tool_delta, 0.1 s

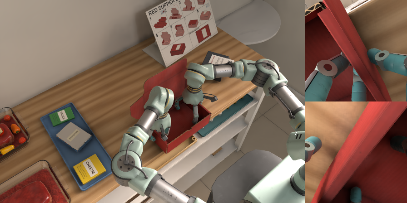R 161 1034 776, 0 100 0, -76 0 -65, 100, tips 0 -58 147, 51 28 147, -51 29 147. L 12 1024 637, -4 100 -4, -75 -5 -66, 8, tips 0 24 143, 5 4 147, -4 4 147. Base. Camera 1058, -1 78 63, 100 1 0

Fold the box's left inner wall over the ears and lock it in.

R469498500499499503501t500500500i500501500m500500499 L466498500500500502528t500482493i464513469m535514468 B500500500
